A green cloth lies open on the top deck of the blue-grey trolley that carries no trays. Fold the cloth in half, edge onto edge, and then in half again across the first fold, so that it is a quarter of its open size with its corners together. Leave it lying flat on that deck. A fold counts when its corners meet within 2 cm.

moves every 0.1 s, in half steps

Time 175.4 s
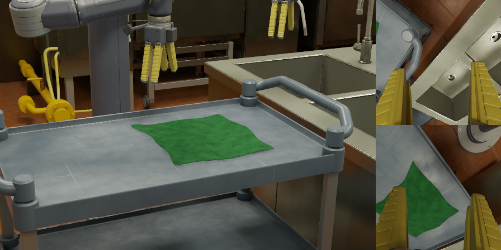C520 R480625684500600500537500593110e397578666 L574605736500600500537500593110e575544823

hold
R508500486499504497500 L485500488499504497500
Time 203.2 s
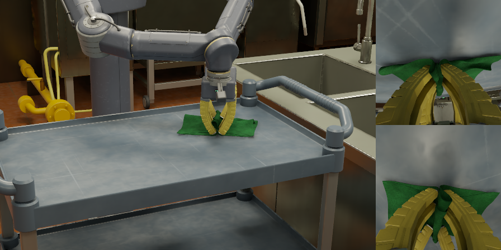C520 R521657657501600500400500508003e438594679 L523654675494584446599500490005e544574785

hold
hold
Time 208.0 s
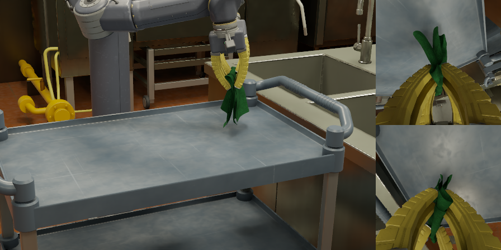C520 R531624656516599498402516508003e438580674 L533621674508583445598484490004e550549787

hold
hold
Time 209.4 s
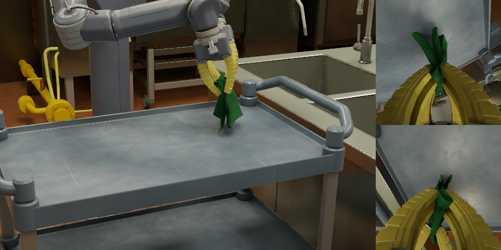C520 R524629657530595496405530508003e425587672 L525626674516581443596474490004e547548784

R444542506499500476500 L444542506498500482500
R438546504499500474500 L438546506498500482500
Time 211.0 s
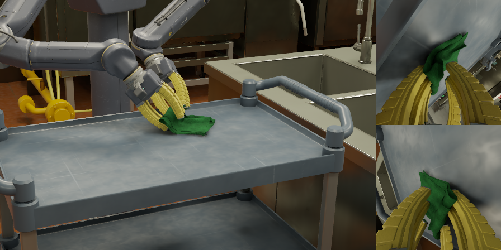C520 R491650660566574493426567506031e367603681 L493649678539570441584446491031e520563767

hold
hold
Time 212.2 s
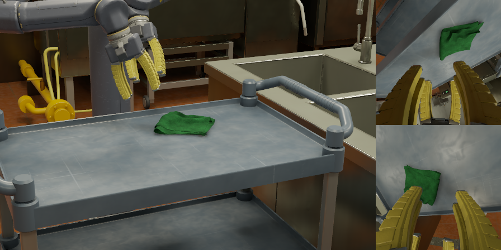C520 R468627661532595496406532509070e363580672 L471624690515581443596475490066e528550770

R471422493504500529540 L481430549504500523540
R479436492503498525538 L487444540504500519538
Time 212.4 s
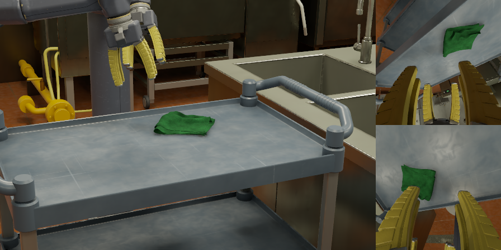C520 R465619660523597497403523509076e366575670 L469616696509582444598483490083e533547773

R489464496502498516500 L494468521502500511500
R498488499 L498490506
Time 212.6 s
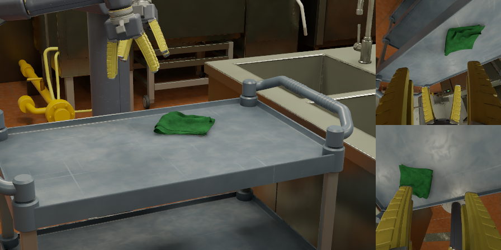C520 R464616660518598498402518508100e368572669 L468614697506583444598486490108e535545775

hold
hold
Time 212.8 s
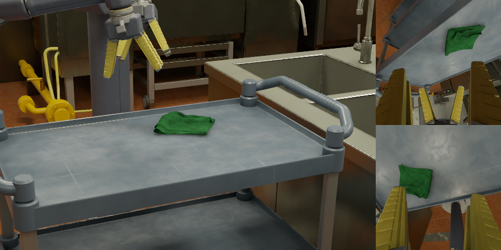C520 R464616660518598498402518508110e369572668 L468614697506583445598486490110e535545775

hold
hold
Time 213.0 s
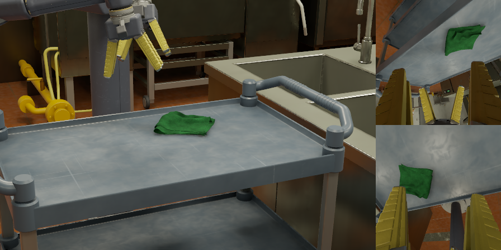C520 R464616660518598498402518508110e369572668 L468614697506583445598486490110e536545775

hold
hold
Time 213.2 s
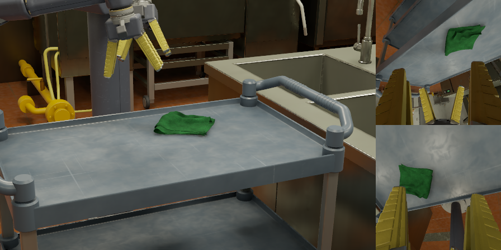C520 R464616660518598498402518508110e369572668 L468614697506583445598486490110e536545775

hold
hold
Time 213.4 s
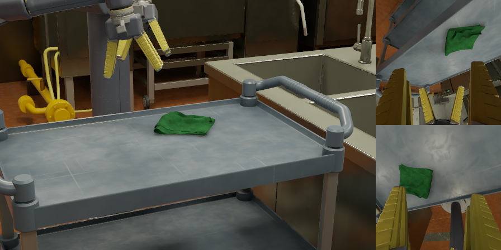C520 R464616660518598498402518508110e369572668 L468614697506583445598486490110e536545775

hold
hold
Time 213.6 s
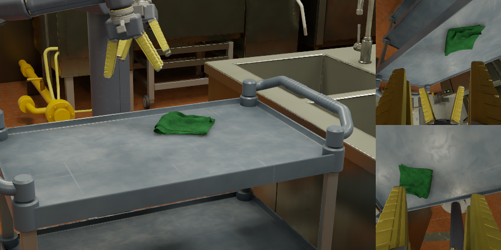C520 R464616660518598498402518508110e369572668 L468614697506583445598486490110e536545775

hold
hold
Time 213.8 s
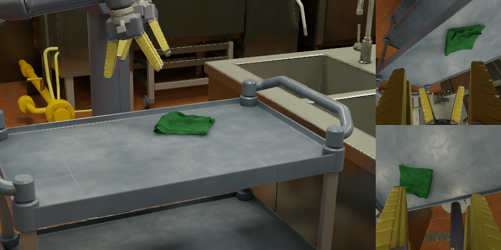C520 R464616660518598498402518508110e369572668 L468614697506583445598486490110e536545775

hold
hold
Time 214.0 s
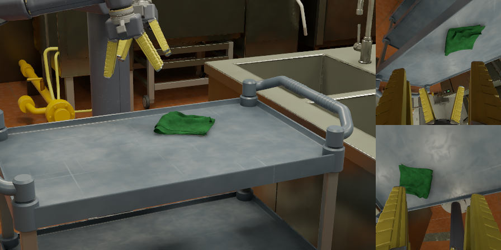C520 R464616660518598498402518508110e369572668 L468614697506583445598486490110e536545775

hold
hold
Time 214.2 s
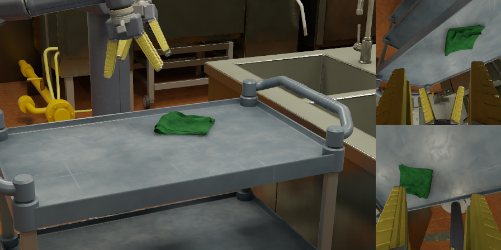C520 R464616660518598498402518508110e369572668 L468614697506583445598486490110e536545775

done
